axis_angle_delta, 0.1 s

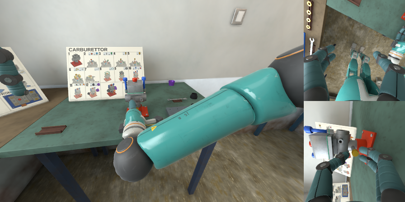R 544 0 55, 98 0 -20, -20 -17 -96, 23, tips 0 -21 146, 12 19 147, -12 19 147. L 370 239 221, 0 -1 -100, 35 -94 1, 95, tips 0 56 146, 12 -55 147, -12 -56 147. Base. Head -9 29. Camera 198 -13 282, 87 -13 -48, -15 -99 0

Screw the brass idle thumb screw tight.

right position: 0.0 0.1 0.0; rotation: -0.98 0.01 0.20 29.4; gripper: 2.3; thumb: 0.0 0.1 0.0; index: 0.0 0.0 0.0; middle: 0.0 0.1 0.0
left position: 0.0 0.0 0.0; thumb: 0.0 0.0 0.0; index: 0.0 0.0 0.0; middle: 0.0 0.0 0.0
head: 0.1 0.0
